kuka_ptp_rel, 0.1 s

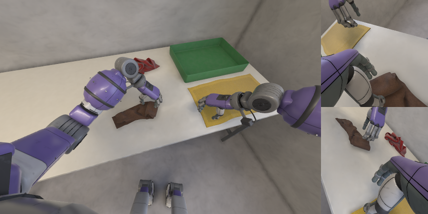R joints 87 70 -97 118 72 -33 -4, 398 -188 101, 0 0 -100, 57 82 0, 51, tips 15 14 124, 21 80 125, 4 80 125, -12 80 121. L joints 50 24 -34 95 60 -92 -52, 441 91 78, 1 17 -98, 2 98 17, 49, tips 15 -15 124, 21 -79 125, 4 -78 126, -13 -79 122. Torso joints 487. Base. Head 5 58. Camera 125 6 564, 53 5 -85, 9 -100 0

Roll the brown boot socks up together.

R: PTP_REL {A1 0.00, A2 0.00, A3 -0.01, A4 -0.07, A5 0.11, A6 0.03, A7 -0.12}
R: GRIP(50.7)
L: PTP_REL {A1 0.52, A2 -0.64, A3 -0.80, A4 -0.94, A5 -0.59, A6 0.02, A7 -0.32}
L: GRIP(47.2)
L: SET_thumb({thumb_x 0.1, thumb_y -1.9, thumb_z 0.0})
L: SET_middle({middle_x -0.6, middle_y 1.0, middle_z -0.5})
L: SET_ring({ring_x 0.0, ring_y 1.0, ring_z 0.0})
